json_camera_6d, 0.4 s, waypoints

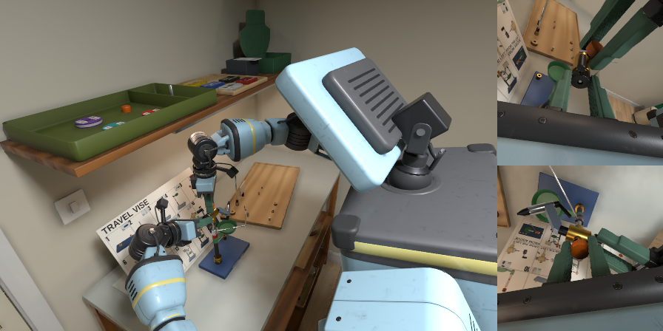R -122 130 846, 4 88 48, 3 48 -88, 22. L -137 171 835, 57 -10 82, 81 -11 -57, 24. Base. Camera 782, -4 -88 -48
{"right": {"position": [-0.122, 0.130, 0.846], "rotation": [0.999, -0.046, 0.008, 0.029, 0.479, -0.877], "gripper": 0.022}, "left": {"position": [-0.137, 0.171, 0.835], "rotation": [-0.146, -0.989, -0.020, 0.811, -0.108, -0.575], "gripper": 0.024}, "base": [0.000, 0.000, 0.000]}

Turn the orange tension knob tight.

{"right": {"position": [-0.122, 0.128, 0.845], "rotation": [0.999, -0.050, 0.005, 0.028, 0.479, -0.877], "gripper": 0.000}, "left": {"position": [-0.138, 0.171, 0.834], "rotation": [-0.144, -0.989, -0.020, 0.810, -0.106, -0.576], "gripper": 0.000}, "base": [0.000, 0.000, 0.000]}
